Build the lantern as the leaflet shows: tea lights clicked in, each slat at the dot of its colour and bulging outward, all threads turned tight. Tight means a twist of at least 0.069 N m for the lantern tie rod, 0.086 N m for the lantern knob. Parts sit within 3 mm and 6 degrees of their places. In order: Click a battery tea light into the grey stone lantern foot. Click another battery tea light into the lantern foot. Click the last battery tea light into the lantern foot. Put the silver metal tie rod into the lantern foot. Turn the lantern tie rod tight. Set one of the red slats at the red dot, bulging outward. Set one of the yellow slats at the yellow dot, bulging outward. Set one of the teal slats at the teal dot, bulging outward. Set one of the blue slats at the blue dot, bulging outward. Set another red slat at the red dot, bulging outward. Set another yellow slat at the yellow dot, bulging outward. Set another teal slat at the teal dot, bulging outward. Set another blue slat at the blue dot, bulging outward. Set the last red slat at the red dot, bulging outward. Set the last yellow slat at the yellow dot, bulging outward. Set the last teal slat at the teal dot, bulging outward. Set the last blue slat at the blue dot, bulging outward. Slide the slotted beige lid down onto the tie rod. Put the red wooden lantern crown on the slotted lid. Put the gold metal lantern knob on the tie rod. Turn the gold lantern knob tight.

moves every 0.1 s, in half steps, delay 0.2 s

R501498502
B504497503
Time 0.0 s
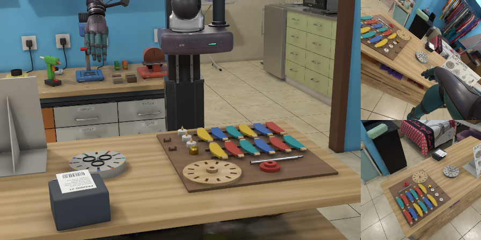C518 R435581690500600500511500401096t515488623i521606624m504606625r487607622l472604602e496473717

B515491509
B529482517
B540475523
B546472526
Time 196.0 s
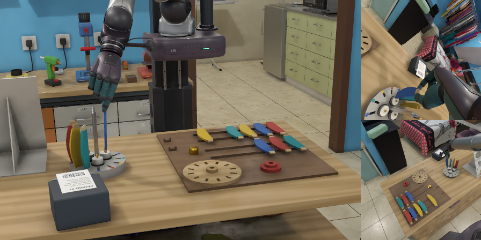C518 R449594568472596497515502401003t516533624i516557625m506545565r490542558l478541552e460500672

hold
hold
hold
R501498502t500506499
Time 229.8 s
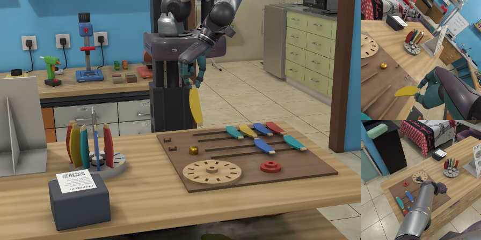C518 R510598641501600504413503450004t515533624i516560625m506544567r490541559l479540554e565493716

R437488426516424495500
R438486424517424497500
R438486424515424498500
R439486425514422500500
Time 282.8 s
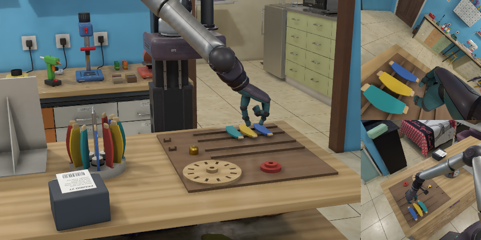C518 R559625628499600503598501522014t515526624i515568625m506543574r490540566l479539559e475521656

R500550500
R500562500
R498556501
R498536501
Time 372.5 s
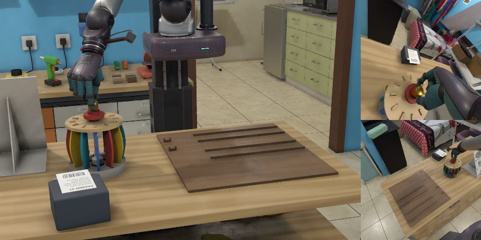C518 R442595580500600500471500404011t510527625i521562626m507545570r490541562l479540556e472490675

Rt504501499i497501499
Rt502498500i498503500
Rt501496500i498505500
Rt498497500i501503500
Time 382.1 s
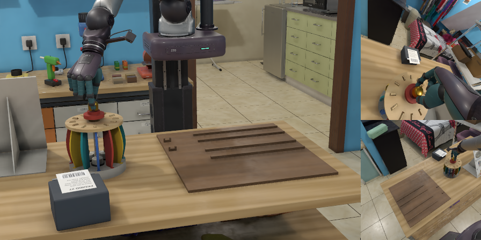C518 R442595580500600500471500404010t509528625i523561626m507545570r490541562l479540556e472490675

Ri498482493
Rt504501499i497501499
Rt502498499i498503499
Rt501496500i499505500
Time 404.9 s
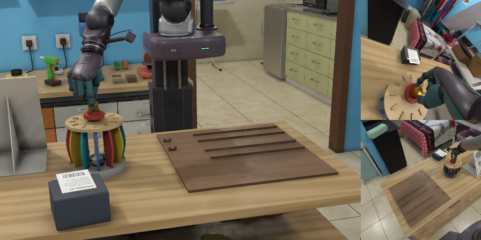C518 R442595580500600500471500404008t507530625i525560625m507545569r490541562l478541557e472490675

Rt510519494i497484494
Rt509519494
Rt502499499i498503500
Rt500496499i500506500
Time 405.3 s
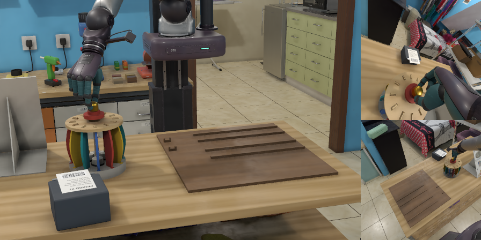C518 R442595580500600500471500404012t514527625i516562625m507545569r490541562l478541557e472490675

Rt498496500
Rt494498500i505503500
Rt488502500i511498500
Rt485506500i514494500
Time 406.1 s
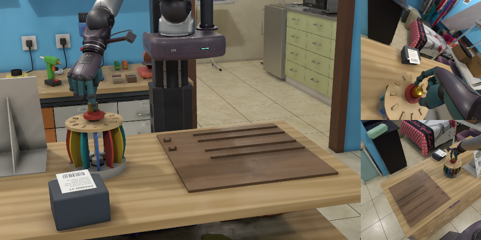C518 R443595580500600500471500404009t498529624i531562625m507545569r490541562l478541557e472490675

Rt515511499i492487496
Ri492487495
Rt515511497
hold
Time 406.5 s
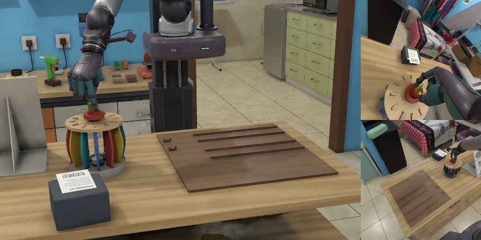C518 R442595580500600500471500404004t503532625i528559626m507545569r490541562l478541557e472490675

Rt514514495i493486493
Rt514516495
Rt514517494i494485493
Rt512518494i497484494
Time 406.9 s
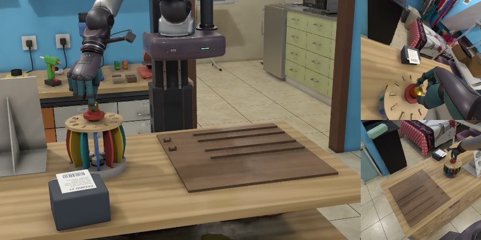C518 R442595580500600500471500404009t508529625i522562625m507545569r490541562l478541557e472490675

Ri498483494
Rt502500500i497501500
Rt501497500i499504500
Rt500495499i500505500
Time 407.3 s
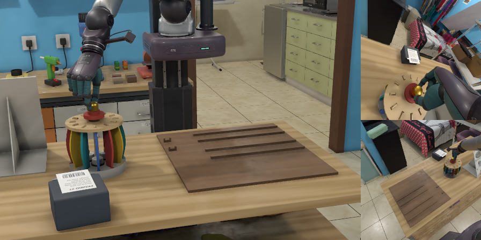C518 R442595581500600500470500404011t515528625i516563625m507545569r490541562l478541557e471490675

Rt498497499i503504499
Rt491500500i508500500
Rt486504500i513496500
Rt485508500i513493500
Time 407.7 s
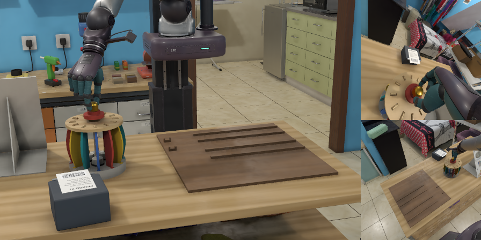C518 R443595580500600500471500404018t513523624i517568625m507545569r490541562l478541557e472490675

Rt492509500i507492500
Rt503512499i499489498
Rt512516498i493484495
Rt514516497i491483494
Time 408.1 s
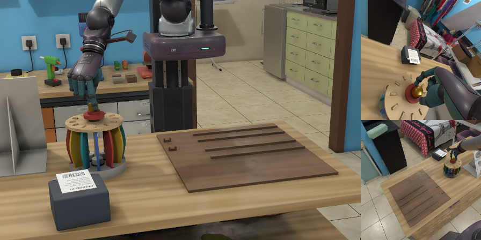C518 R443595580500600500471500404007t498531624i531560625m507545569r490541562l478541557e472490675

Rt515510499i492486495
hold
Rt515511497i493486494
Rt514513496i493486493
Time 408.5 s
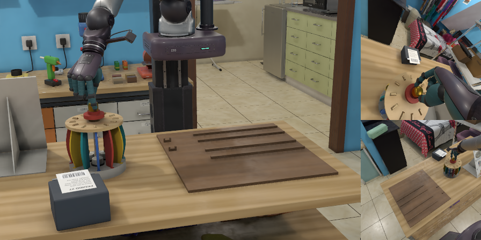C518 R442595580500600500471500404005t504532625i528559626m507545569r490541562l478541557e472490675

Rt513515495i492485493
Rt512516494
Rt511518494
Ri498483494
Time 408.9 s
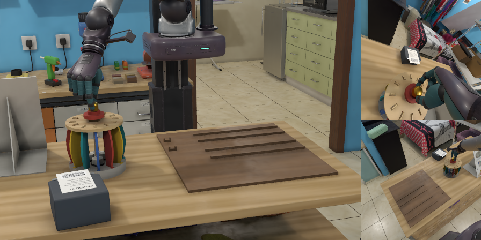C518 R442595580500600500471500404010t510528625i521562625m507545569r490541562l478541557e471490675

hold
Rt500498499i497503500
Rt499495499i500506500
Rt497496499i501505500
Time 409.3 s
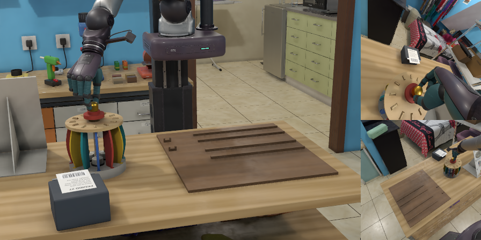C518 R442595581500600500471500404012t516527625i515563625m507545569r490541562l478541557e472490675

Rt493498500i506503500
Rt487503500i512498500
Rt485507500i514494500
Rt489508500i510492500
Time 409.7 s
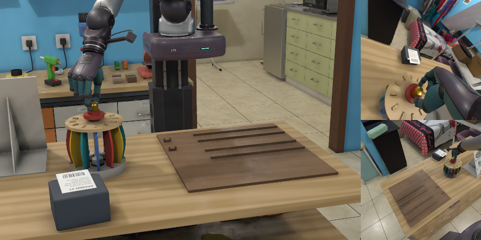C518 R443595580500600500471500404018t508524624i522568625m507545569r490541562l478541557e472490675

Rt499510500i502490499
Rt508514499i494486496
Rt513517498i491483494
Rt515511499i493487495
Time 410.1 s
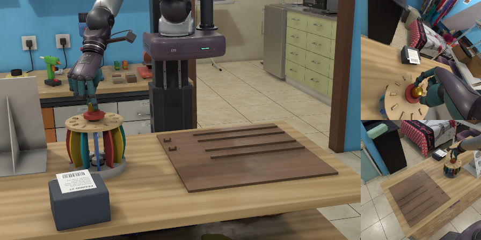C518 R443595580500600500471500404004t500533624i530558625m507545569r490541562l478541557e472490675

Rt515510498
Rt515511497i493487494
Rt514513496
Rt513514495i492486493
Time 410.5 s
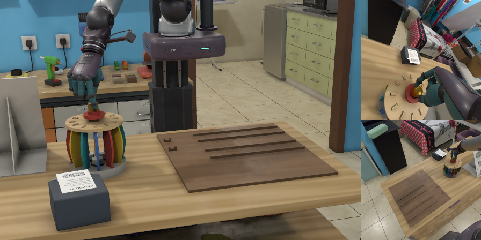C518 R442595580500600500471500404005t505531625i528559625m507545569r490541562l478541557e472490675

Rt513516494
Ri495484493
Rt511519494i497484494
hold
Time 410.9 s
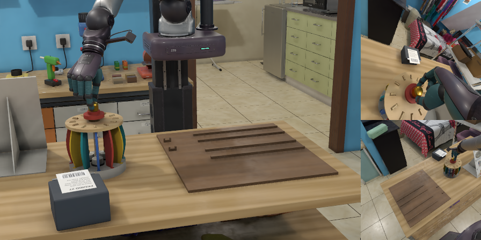C518 R442595580500600500471500404010t511528624i520562625m507545569r490541562l478541557e471490675

Rt502500499i498502500
Rt500497499i500505500
Rt499496499i500505500
Rt495498500i504503500
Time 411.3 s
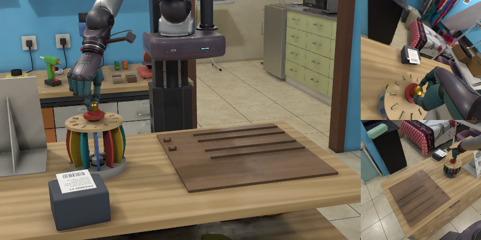C518 R442595581500600500471500404014t516526624i515564625m507545569r490541562l478541557e472490675

Rt489501500i509500500
Rt485505500i514495500
Rt487508500i513493500
Rt495509500i506491499
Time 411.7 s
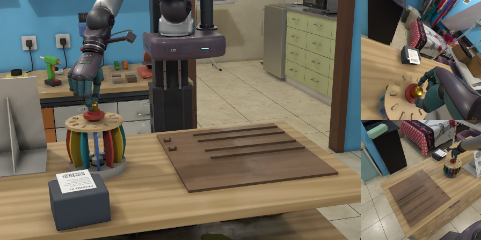C518 R443595580500600500471500404016t505525624i525566625m507545569r490541562l478541557e472490675

Rt505513499i497488497
Rt512516498i491484495
Rt515511499
hold
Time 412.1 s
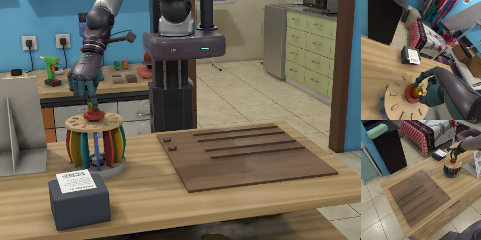C518 R443595580500600500471500404003t501534624i530558624m507545569r490541562l478541557e472490675

Rt514511498i493487495
Rt514512497i493486494
Rt514514496i492486494
Rt514515495i493485493
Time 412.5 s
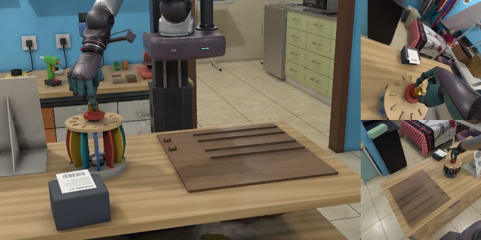C518 R442595580500600500471500404006t504531625i527559625m507545569r490541562l478541557e472490675

Rt514517494i494485493
hold
Rt510519494i498483494
Rt502500499i497501500
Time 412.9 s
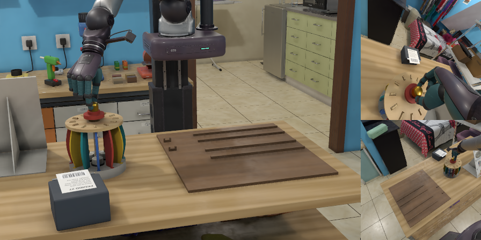C518 R442595580500600500470500404011t512528625i518563625m507545569r490541562l478541557e471490675

Rt501497499i499503500
Rt500495500i500505500
Rt498497500i502504500
Rt493500500i507501500
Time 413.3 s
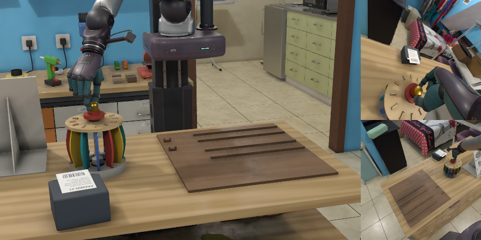C518 R442595580500600500471500404016t514524624i515566625m507545569r490541562l478541557e472490675

Rt487504500i513497500
Rt486507500i514493500
Rt491508500i509492500
Rt501511499i500489498
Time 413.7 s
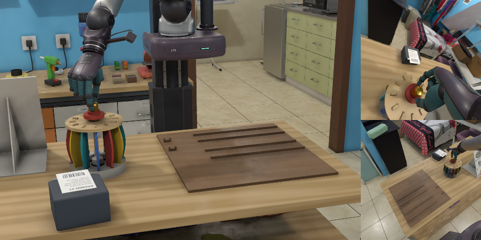C518 R443595580500600500471500404014t502526624i528565625m507545569r490541562l478541557e472490675

Rt510515498i493485495
Rt513517497i491483494
Rt514510499i492487495
Rt514510499
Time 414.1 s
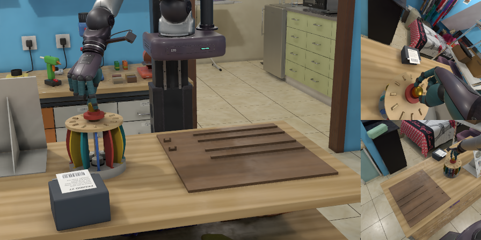C518 R443595580500600500471500404002t501534624i530558625m507545569r490541562l478541557e472490675

Rt514511497i492487494
Rt514514496
Rt513515495i493485493
Rt512517494
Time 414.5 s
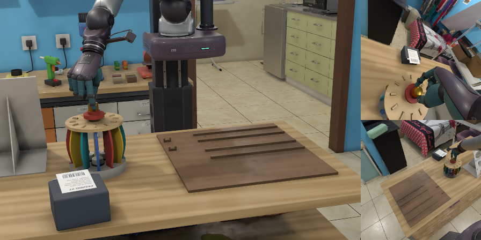C518 R442595580500600500471500404008t507530625i525561626m507545569r490541562l478541557e472490675

Ri496484493
Rt509519494i497483494
Ri499483494
Rt501499499i498502500
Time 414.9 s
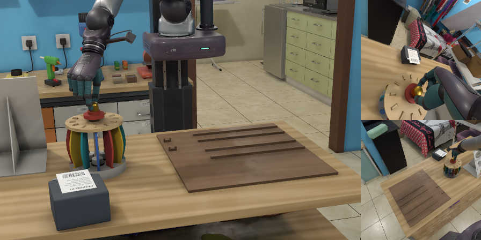C518 R442595580500600500471500404011t514528625i519563625m507545569r490541562l478541557e472490675

Rt498496499i500505500
Rt497495499i500505500
Rt494498500i505503500
Rt489502500i511499500
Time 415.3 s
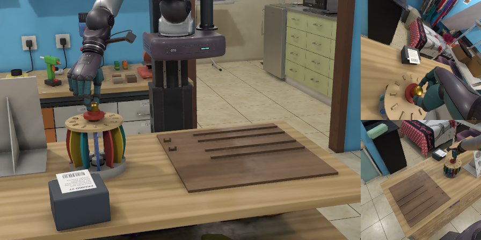C518 R443595580500600500471500404017t515524624i515567625m507545569r490541562l478541557e472490675

Rt485506500i514494500
Rt487508500i512493500
Rt496510500i504491499
Rt507514499i495487497
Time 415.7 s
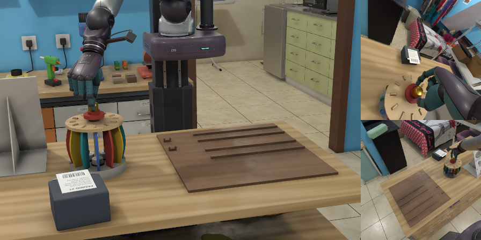C518 R443595580500600500471500404013t502527624i528564625m507545569r490541562l478541557e472490675

Rt514517498i491483495
Rt515510499i492487496
Ri493487495
Rt515510498i493487494
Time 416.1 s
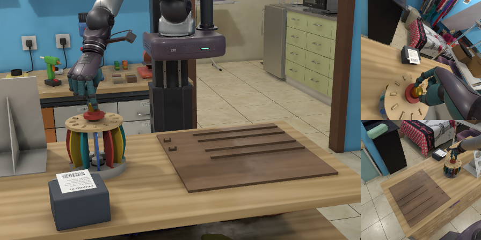C518 R442595580500600500471500404002t501535624i529558625m507545569r490541562l478541557e472490675

Rt514513496
Rt514514495i494486493
Rt513516494i493485493
Rt513517494
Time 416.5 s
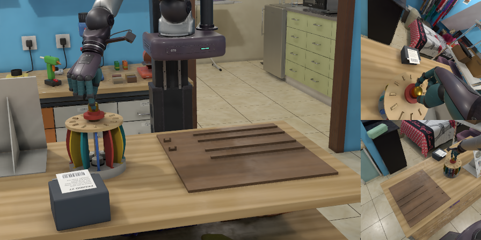C518 R442595580500600500471500404008t507530625i526560625m507545569r490541562l478541557e471490675

Ri495484494
Rt510519494
Rt503500499i497502500
Rt501497499i499504500
